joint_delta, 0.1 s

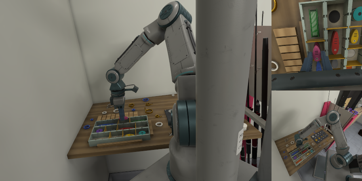R joints -133 -46 -125 112 -50 50 162, 528 -50 54, 0 0 -100, -80 60 0, 22. Torso joints 435. Base. Camera -170 331 485, 77 -53 -35, -60 -79 -12

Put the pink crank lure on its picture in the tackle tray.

R493492490501490492507498
